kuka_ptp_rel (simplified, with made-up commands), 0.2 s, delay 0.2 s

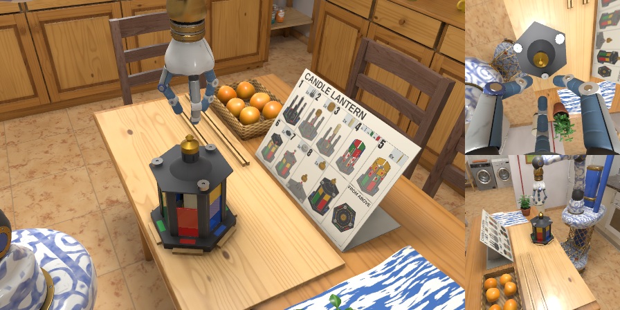R joints -29 13 -45 91 9 80 50, 474 -64 351, 0 0 -100, 39 -92 0, 39, tips 0 -27 147, 24 14 147, -23 14 147. Torso joints 498. Base. Camera -13 -537 763, 63 48 -61, 62 -78 3

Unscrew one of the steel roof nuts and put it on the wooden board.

PTP_REL {A1 -1.92, A2 0.50, A3 -3.80, A4 2.14, A5 0.91, A6 -1.75, A7 15.56}
GRIP(29.0)
SET_thumb({thumb_x 0.0, thumb_y 2.0, thumb_z -1.0})
SET_index({index_x -2.1, index_y -0.9, index_z -1.5})
SET_middle({middle_x 4.2, middle_y -2.3, middle_z -1.5})
